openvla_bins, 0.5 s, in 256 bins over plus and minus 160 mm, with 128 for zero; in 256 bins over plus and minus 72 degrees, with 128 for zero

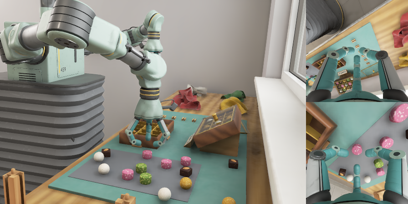R -18 133 886, -4 97 23, -4 23 -97, 44, tips 0 -30 132, 26 15 133, -26 15 133. L -2 -157 1382, -3 98 22, 31 -20 93, 15, tips 0 15 147, 14 -8 147, -13 -8 147. Base. Camera 384, 4 -97 -22

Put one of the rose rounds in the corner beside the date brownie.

128 133 129 128 128 128 80 128 128 128 128 128 128 128 128 128 128 128 128 128 128 128 27 128 128 128 128 128 128 128 128 128 128 128 128
